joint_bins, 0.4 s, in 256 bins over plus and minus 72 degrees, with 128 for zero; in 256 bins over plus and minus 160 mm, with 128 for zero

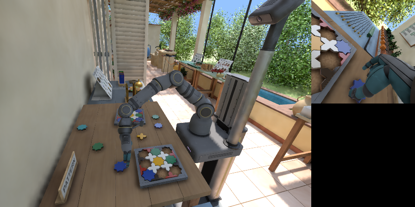R joints 20 45 41 83 10 49 -79, 526 179 54, -1 0 -100, 13 99 0, 39, tips 12 4 104, 12 75 105, 5 36 62. Torso joints 526. Base. Camera 555 651 561, -25 -87 -43, -97 25 7

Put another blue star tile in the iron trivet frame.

123 137 126 111 124 137 126 123 128 128 128 128 128 128 128 128 128 128 128 128 128
